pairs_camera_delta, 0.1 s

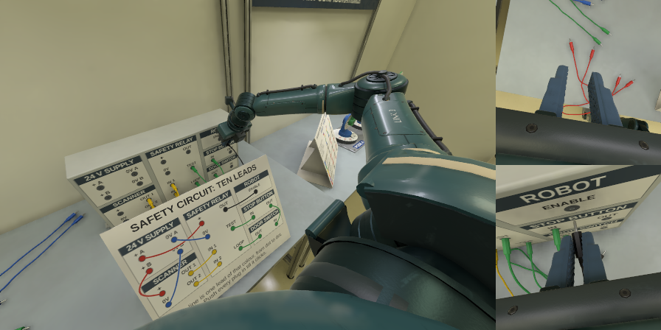R -82 -89 681, -37 35 86, 76 -42 50, 11. L -509 252 38, -31 46 83, 75 -42 51, 25. Base. Head -41 40. Camera 584, 0 -77 -64

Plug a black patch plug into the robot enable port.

R: position x=-4 y=-4 z=+3 rotation rx=+0.3 ry=+0.1 rz=+0.7 grip=-10 | L: position x=+0 y=+0 z=+0
